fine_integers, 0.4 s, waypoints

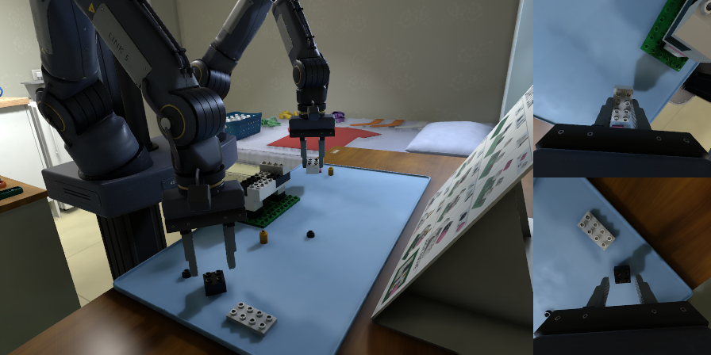R 471 -271 50, 0 0 -100, -67 -75 0, 45. L 419 180 68, 0 0 -100, -92 -40 0, 31. Base. Camera 801 -587 346, -53 77 -34, 83 55 -7
47073,-27111,5050,29318,-11187,-12,4549,41883,18049,6759,-26280,17177,-11,3050,0,0,0

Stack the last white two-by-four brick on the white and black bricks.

47075,-27109,5053,29324,-11190,-8,4549,40538,8581,13414,-24783,19304,24,22,-1,5,1
